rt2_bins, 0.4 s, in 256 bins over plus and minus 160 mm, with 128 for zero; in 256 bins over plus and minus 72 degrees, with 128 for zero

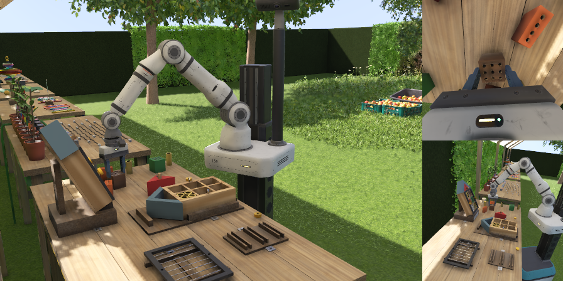R 511 -317 63, -1 0 -100, 97 -24 -1, 56. Base. Camera 1599 877 594, -81 -53 -25, -54 84 -2

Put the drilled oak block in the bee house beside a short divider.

0 130 137 153 128 128 128 147 128 128 128
